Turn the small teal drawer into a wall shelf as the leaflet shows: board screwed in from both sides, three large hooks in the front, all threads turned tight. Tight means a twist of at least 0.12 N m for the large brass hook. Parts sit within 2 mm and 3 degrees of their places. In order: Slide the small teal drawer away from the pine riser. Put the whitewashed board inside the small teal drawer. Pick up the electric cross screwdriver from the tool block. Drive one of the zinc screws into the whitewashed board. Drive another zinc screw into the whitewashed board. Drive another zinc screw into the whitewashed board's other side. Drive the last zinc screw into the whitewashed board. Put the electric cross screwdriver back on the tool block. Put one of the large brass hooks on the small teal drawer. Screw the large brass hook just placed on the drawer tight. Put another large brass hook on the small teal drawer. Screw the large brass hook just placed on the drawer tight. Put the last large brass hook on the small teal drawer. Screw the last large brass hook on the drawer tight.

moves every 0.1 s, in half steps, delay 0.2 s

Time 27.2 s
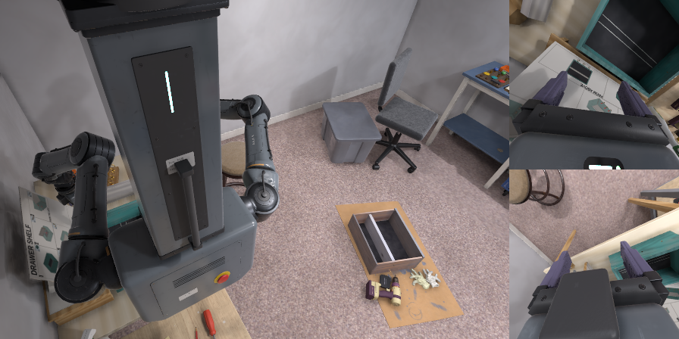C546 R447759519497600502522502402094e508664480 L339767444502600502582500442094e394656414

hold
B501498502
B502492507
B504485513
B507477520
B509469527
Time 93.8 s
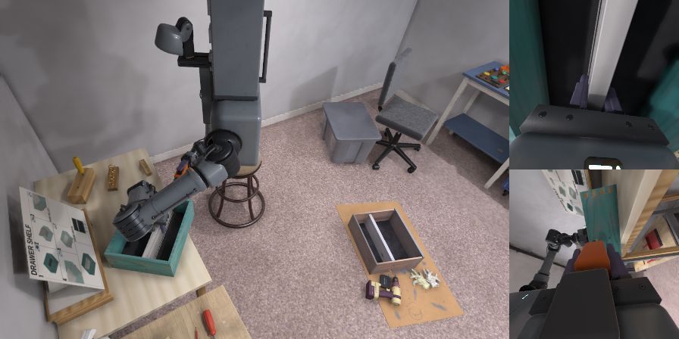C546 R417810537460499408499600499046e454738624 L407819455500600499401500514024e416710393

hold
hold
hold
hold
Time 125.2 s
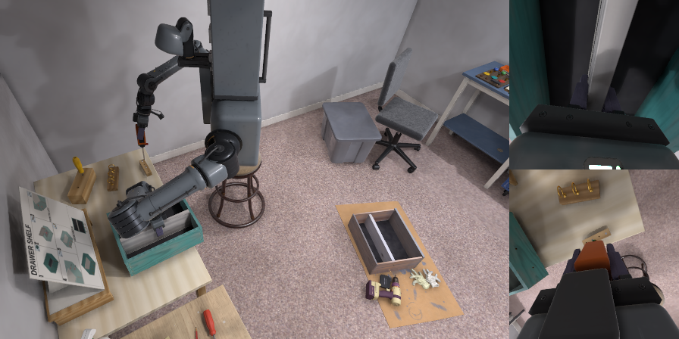C546 R361778573473595481468510594046e432688633 L407815450499600499452500588024e415702391

R491520498 L498490498502552502500e509504494
L500492500504552499500e511504487
R498502498 L500492498504552499500e503492495
L496490499504552501500
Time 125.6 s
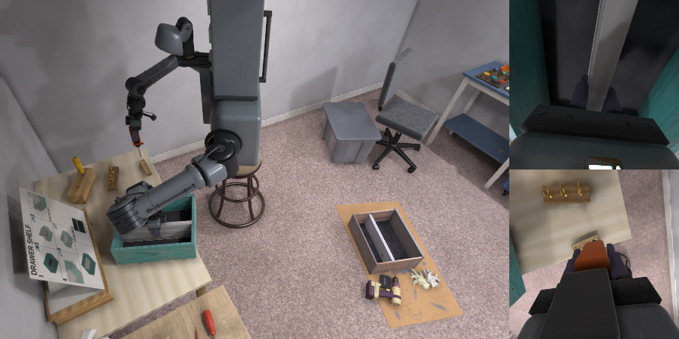C546 R355782573476597491465500594046e423689626 L407815450499600499493501600024e414701392

L498490500504550499500e505496495
L500490498502550500500
L500492498502552500500
L498492498502552498500e503496495
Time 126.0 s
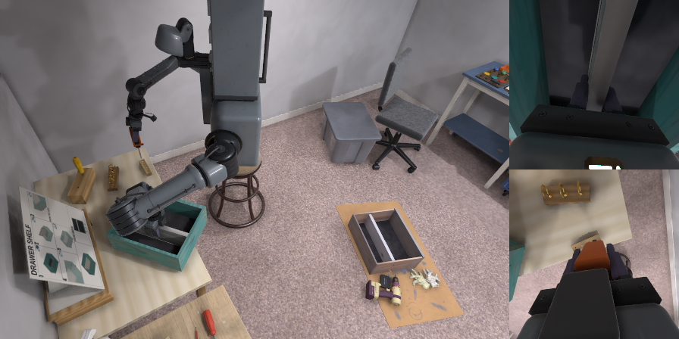C546 R355782573476597491465500594046e423689626 L407815450499600500535500594024e414700391

R500498500 L498492500502552498500e508506492
L500492500504552499500e512508489
L500490498503552497500e507498492
L500490498502552498500
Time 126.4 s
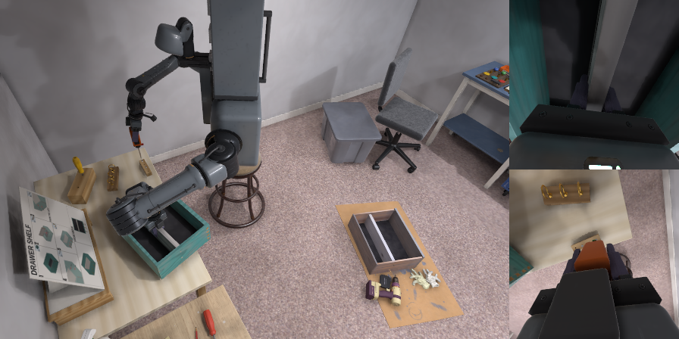C546 R355782573476597491465500594046e423689625 L407815449500600500571500570024e414700391

L498490498502552498500e502498500
L500492498500550498500e505504495
L500492498500550498500e502498498
L500494500502544498500
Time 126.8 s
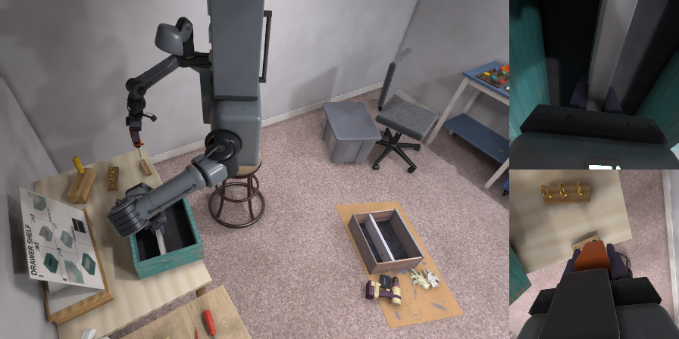C546 R355783573476597491465500594046e423689626 L407815449500600501594500533024e415700390

L500496498501536496500
L500498498499526496500
L498500500500518498500e501510504
L500502500500508498500
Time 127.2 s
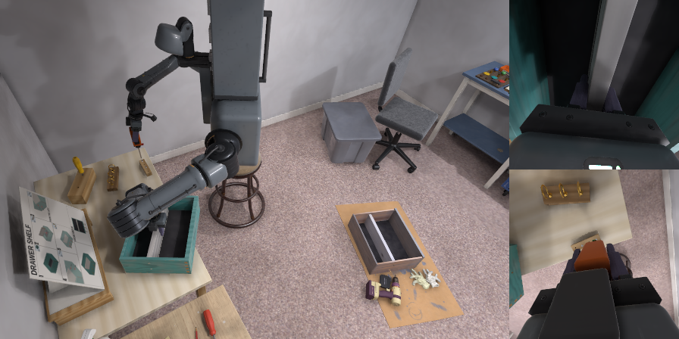C546 R355783573476597491465500594046e423689626 L407816449500600501600500497024e415700390

L502502498500502498500e507516496
L498498498e506512499
L500496498501502496500e502504502
L498494498499502496500e497498505
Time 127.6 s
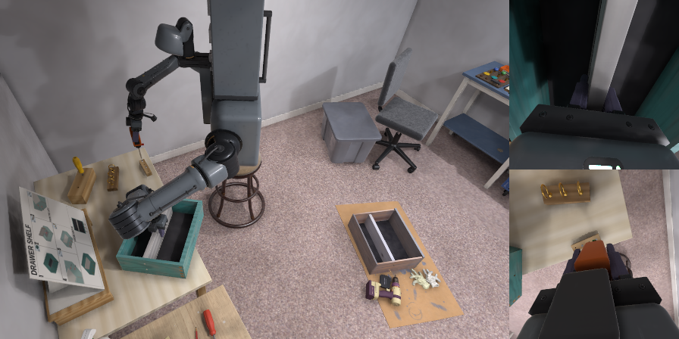C546 R355783573476597491465500594046e423689626 L407818449500600501599500488024e416704390

L500492500e495496505
Le495496505
hold
hold
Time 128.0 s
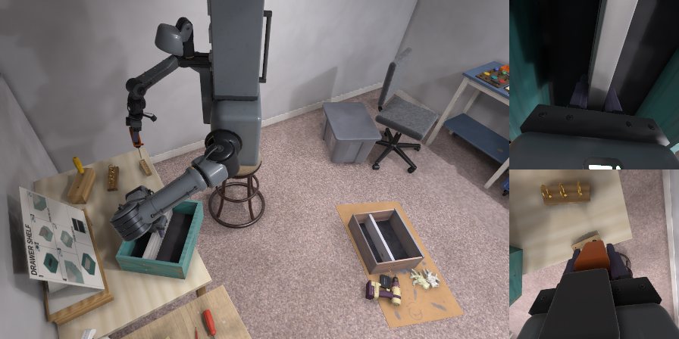C546 R355783573476597491465500594046e423689626 L406819449500600501599500487024e417704390

R498498500
R498500500
R500504500502498500500
R500506500
R500508500
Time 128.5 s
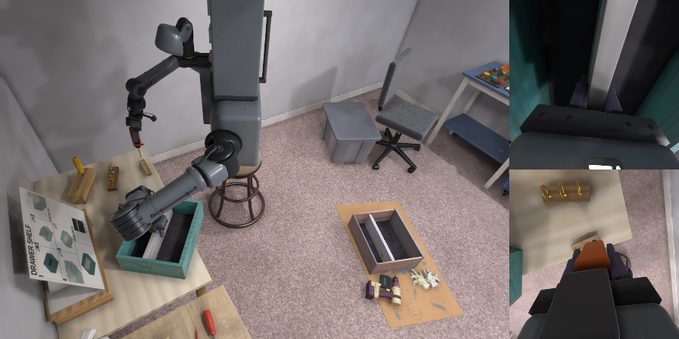C546 R355783573476597491465500594046e423689626 L407819449500600501599500487024e416704390

R500510500
R500512498
R498510498
R498506500
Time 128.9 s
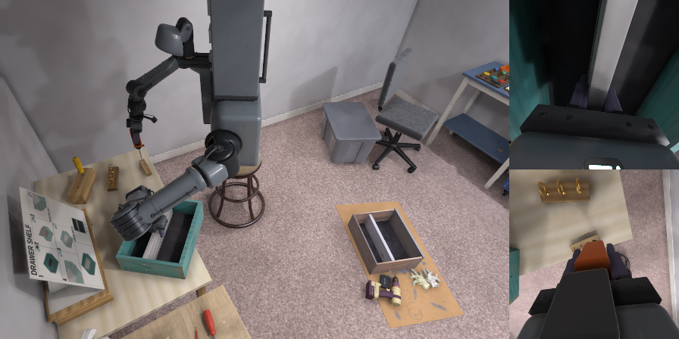C546 R356786574477597492464499593046e423690625 L407819449500600501599500487024e416704390

R500508500
R502508500
hold
R502500500
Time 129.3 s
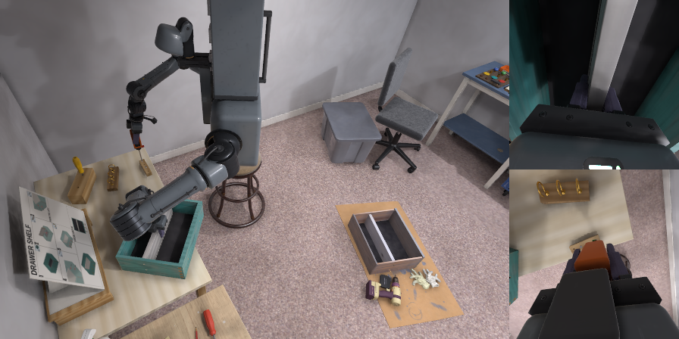C546 R355787573476597492464499593046e423691625 L406819449500600501599500487024e416704390

R502490500
R500470500e500478502
R498446500
R510438498492504502500
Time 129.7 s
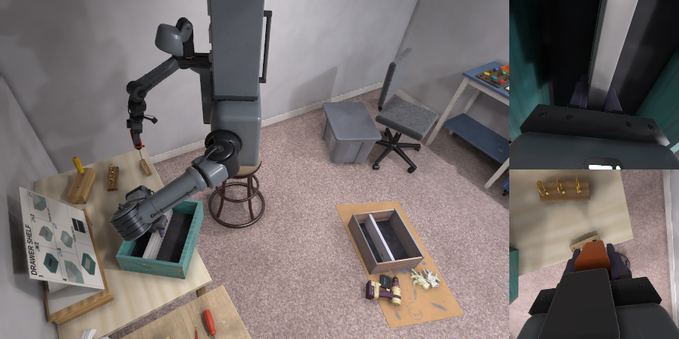C546 R356784573476597492464499593046e423689625 L407819449500600501599500487024e416704390

R530442495480508504500
R554464494466512505500
R576490491452518506500
R592514488442520507500
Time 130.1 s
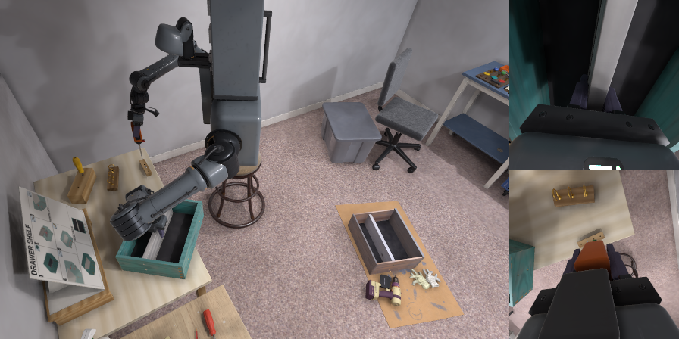C546 R360773573473595483468508594046e429686630 L407819449500600501599500487024e416704390

R597528483436520506500
R596540479433518503500
R593548475433516501500
R589558468432514497500 L500492498
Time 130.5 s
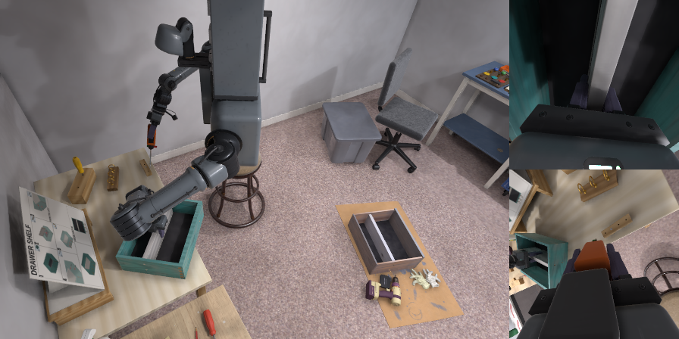C546 R383779569464575444482554583046e463692646 L407819449500600501599500487024e416704390

R586566462431512495500
R582572455433508492500e453564482
R579578448436504490500e433598464
R571576439441500491500e443632445
